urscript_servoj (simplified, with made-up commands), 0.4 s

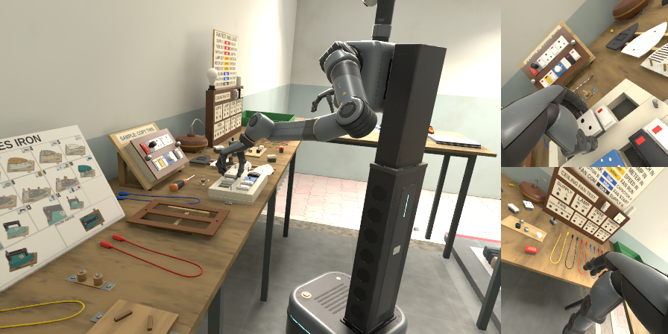R joints 8 40 0 121 45 -84 5, 540 -302 231, -2 0 -100, 94 34 -2, 96, tips 17 -13 122, 29 106 123, 6 107 125, -18 107 121. L joints -53 33 10 129 6 -50 48, 271 491 65, -2 3 -100, -80 -60 0, 40, tips 17 -16 124, 26 -73 124, 6 -72 125, -14 -42 56. Torso joints 760. Base. Camera -713 1159 463, 76 -58 -30, -60 -80 6
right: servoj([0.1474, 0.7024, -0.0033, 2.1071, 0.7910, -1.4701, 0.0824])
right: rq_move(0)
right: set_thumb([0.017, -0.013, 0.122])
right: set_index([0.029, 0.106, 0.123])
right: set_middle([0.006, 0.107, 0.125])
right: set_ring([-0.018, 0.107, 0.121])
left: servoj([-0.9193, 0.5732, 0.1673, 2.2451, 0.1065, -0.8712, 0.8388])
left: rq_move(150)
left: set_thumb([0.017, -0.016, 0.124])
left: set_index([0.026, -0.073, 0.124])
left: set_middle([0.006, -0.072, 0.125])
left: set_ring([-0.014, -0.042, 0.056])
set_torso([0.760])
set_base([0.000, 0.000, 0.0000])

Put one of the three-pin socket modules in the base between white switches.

right: set_index([0.029, 0.106, 0.124])
right: set_middle([0.006, 0.106, 0.125])
left: servoj([-0.9152, 0.5790, 0.1542, 2.2275, 0.0935, -0.8572, 0.8539])
left: rq_move(184)
left: set_thumb([0.017, -0.015, 0.124])
left: set_index([0.026, -0.074, 0.124])
left: set_middle([0.006, -0.073, 0.125])
left: set_ring([-0.013, -0.042, 0.056])
set_base([0.000, 0.000, -0.0001])
